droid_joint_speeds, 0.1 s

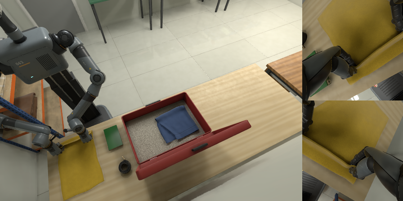R joints 13 48 -55 99 35 -66 60, 407 -217 30, -52 8 -85, 84 -13 -53, 0, tips 17 43 121, 24 56 125, 6 56 124, -13 52 121. L joints 48 21 -89 79 46 -63 71, 437 -23 31, -51 8 -86, -84 13 52, 0, tips 17 -39 123, 24 -54 125, 6 -53 124, -13 -50 121. Torso joints 848. Base. Camera 1069 229 1172, -46 26 -85, 54 84 -4

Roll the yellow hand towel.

[-0.09, 0.00, -0.03, 0.07, -0.40, 0.10, 0.20, 0.92, 0.000, -0.042, 0.003, 0.000, 0.024, 0.001, 0.000, 0.012, 0.002, -0.001, 0.010, -0.001, -0.05, 0.03, -0.07, 0.05, -0.34, 0.08, 0.18, 0.93, -0.010, 0.053, 0.001, 0.010, -0.041, 0.001, 0.000, -0.042, 0.001, -0.002, 0.003, -0.011, 0.000, 0.000, 0.000, 0.00]
